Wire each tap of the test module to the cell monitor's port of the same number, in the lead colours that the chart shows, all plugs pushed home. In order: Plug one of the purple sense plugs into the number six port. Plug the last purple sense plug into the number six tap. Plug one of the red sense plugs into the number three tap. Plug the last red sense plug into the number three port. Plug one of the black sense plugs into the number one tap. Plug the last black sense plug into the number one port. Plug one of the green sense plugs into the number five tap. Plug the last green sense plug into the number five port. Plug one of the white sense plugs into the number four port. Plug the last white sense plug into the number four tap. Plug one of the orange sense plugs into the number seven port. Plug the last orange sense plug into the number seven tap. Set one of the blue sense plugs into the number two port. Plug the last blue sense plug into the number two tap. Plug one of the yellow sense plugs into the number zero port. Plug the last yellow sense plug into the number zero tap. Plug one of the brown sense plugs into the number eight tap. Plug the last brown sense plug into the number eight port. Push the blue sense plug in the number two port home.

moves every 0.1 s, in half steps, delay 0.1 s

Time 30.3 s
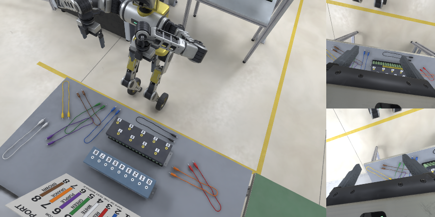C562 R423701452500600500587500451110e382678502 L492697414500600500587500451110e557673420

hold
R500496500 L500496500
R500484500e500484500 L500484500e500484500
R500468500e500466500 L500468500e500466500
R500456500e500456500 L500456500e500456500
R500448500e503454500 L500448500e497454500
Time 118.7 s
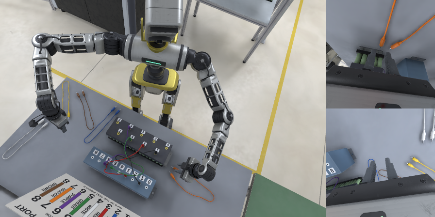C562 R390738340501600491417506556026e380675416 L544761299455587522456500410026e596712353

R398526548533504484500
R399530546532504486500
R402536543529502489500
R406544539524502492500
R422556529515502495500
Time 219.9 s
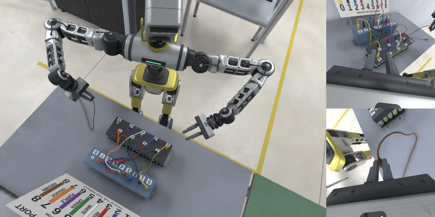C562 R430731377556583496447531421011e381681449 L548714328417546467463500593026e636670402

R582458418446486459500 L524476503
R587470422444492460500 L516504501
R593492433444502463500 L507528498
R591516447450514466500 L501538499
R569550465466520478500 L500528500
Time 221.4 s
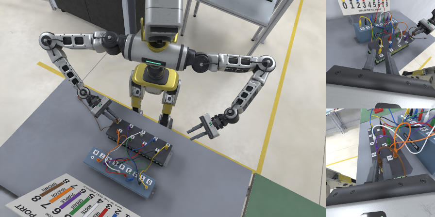C562 R461743355578539451447499415011e379686432 L552717329418547467463500593026e636669403

R500508500
R500510500
R500512500
R500510500
L500500500
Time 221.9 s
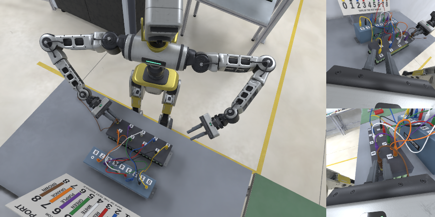C562 R461745355578538450447499415011e379687431 L552717329418547467463500593026e636669403

hold
hold
R500510500
R500516500
R500520500
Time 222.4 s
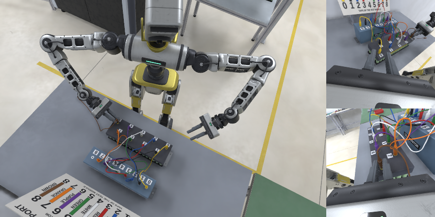C562 R461746355578538450447499415011e379688431 L552717329418547467463500593026e636669403

R500522500
R500520500
hold
R500516500
hold
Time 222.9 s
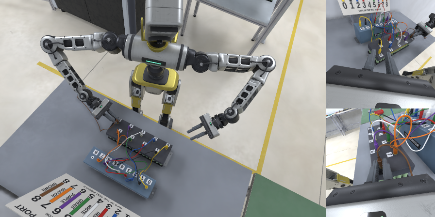C562 R461747355579537450447499415011e379689430 L552717329418547467463500593026e636669403

hold
R500506500
R500500500
R500498500
hold
hold
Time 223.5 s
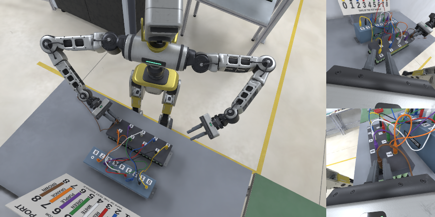C562 R461747355578538450447499415011e379688430 L552717329418547467463500593026e636669403

R500498500500500500514
R496496502500500500511
R479486514
R462468525
R457442526503500503500
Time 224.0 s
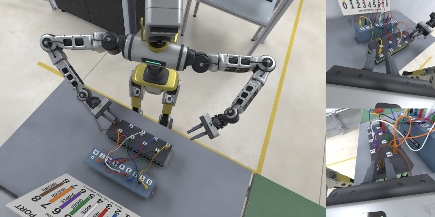C562 R458744357578539450447499416022e379685437 L552717328418547467463500593026e636669403

R462424525507500507500
R464422524513500512500
R463430526521500519500
R462438527525500526503
R444454538531502534500
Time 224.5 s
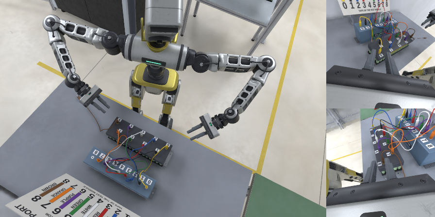C562 R447725365572554456446503416022e383676455 L552717329418547467463500593026e636669403

R419474556540502542500
R404492567543504547500
R399508570545506552500
R400526572547506553500e501492499
R403540569545506554500e497494489
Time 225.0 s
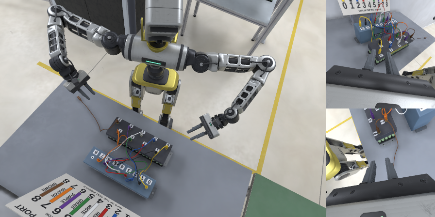C562 R423721382538591482440510421025e386671461 L552717329418547467463500593026e636669403

R407554564542506555500e494494483
R414568562541506556500e490496472
R422580556538506553500e485506462
R432590549534506549500
R447600538526504540500
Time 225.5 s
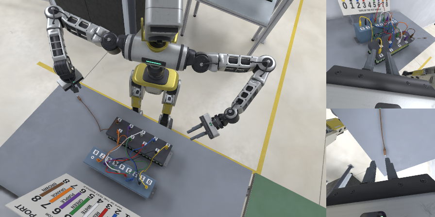C562 R399738398488598518430504429025e383671454 L552717329418547467463500593026e636669403

R463604529520502529500
R481590518512500516500
R496566507
R503538503
R504516501
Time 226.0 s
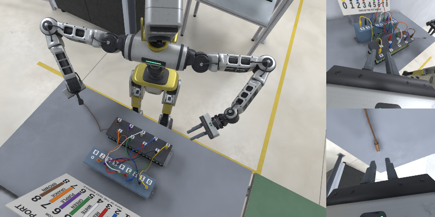C562 R391761404470591530428500430025e380678445 L552717329418547467463500593026e636669403

hold
hold
R506524497500504500500
R510546492500508500500
R508548491500508500500
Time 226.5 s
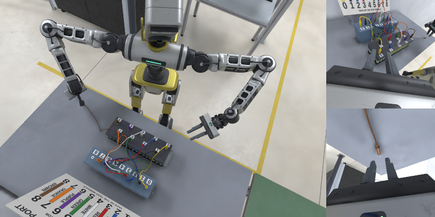C562 R392765403471591531427500432025e379681441 L552717329418547467463500593026e636669403

R505540494500506500500
R504524498
R501512501
hold
hold
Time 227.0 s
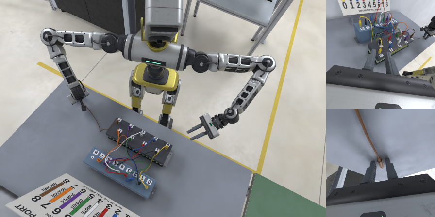C562 R393773402472591532425500434025e379685438 L552717329418547467463500593026e636669403

R500502500500500500475
hold
hold
hold
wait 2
R499474499
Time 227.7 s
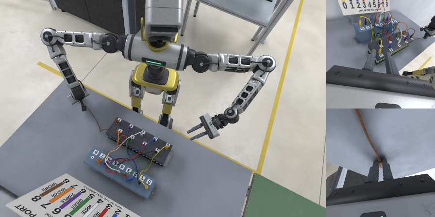C562 R394773402472590532425500434012e379685438 L552717329418547467463500593026e636669403

R500444494
R505414488
R509394481499500499500
R513388471491502495500
R517390464483504492500
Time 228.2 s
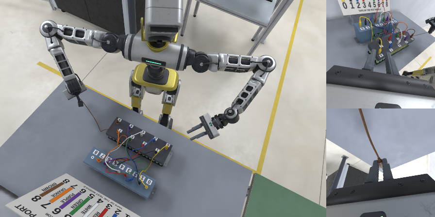C562 R395749398474592528424499435012e380677444 L552717329418547467463500593026e636669403

R520392454478504491500
R524394446474504490500
R525398439471504487500
R528400433468504485500
R532404429467506483500
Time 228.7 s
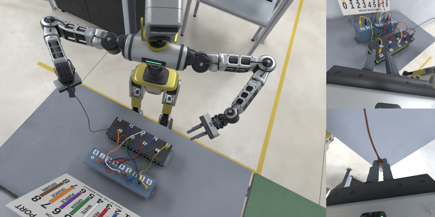C562 R402720382485599504421490439012e380676445 L552717329418547467463500593026e636669403

R534406423464506483500
R537410417461506481500
R538414413461506478500
R539418409459506477500e499504445
R543422404458506475500e500500449 Le502506504
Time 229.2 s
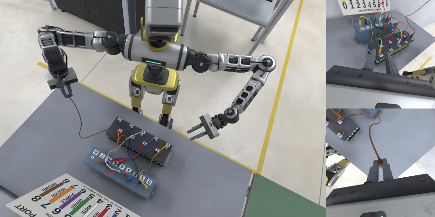C562 R412695360502595469416485449012e379679430 L552717329418547467463500593026e636669403

R546430401458506472500
R547440397455506470500
R547456391453506468500
R547472391453506466500
R548502393454504467500
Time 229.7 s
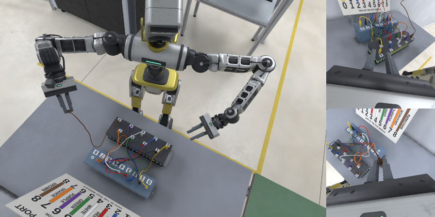C562 R425681331524570433409491459012e380681419 L552717329418547467463500593026e636670403

R546532399457502470500
R538564416465502473500
R529588435475500480500
R520606454487500488500
R514616467
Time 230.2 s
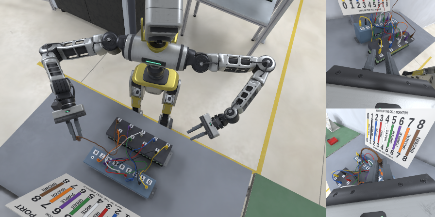C562 R434696311535544417408500461012e381690417 L552717329418547467463500593026e636670403

R510622477499500499500
R508620485
R505612491e511536499
R504600496e511532499
R501578499e510528501
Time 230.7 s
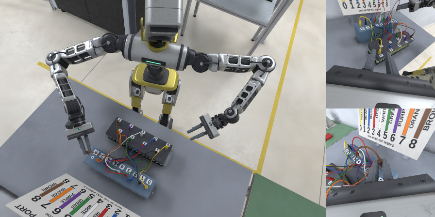C562 R436730306535542417408500461012e385704416 L552717329418547467463500593026e636670403

R500554500e507522501
R500528500
hold
hold
hold
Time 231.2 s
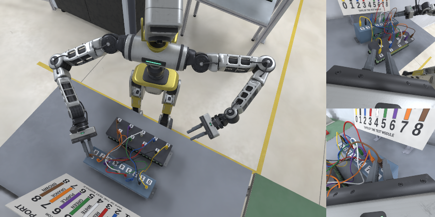C562 R436737306535542417408500461012e386707416 L552717329418547467463500593026e636670403

hold
hold
R500504500499500501500
R499508501
R499508501
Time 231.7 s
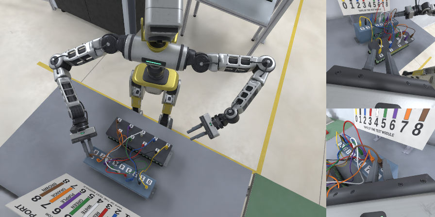C562 R436738306535542416408500461012e386707416 L552717329418547467463500593026e636670403

R500508500
R500512500499500499500
R500512500
R499510499
hold
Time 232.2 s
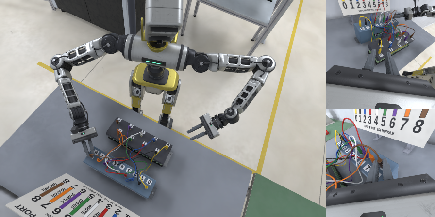C562 R436740306535541416408500461012e386708417 L552717329418547467463500593026e636670403

hold
hold
R500510500
R500518500
R499522499
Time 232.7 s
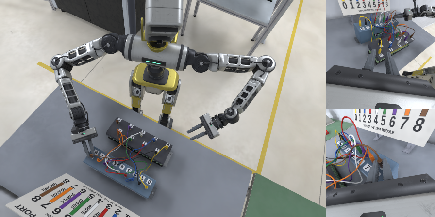C562 R436741306535541416408500461012e386709417 L552717329418547467463500593026e636670403

R499524499
R499524499
R499522499
hold
hold
R499508499
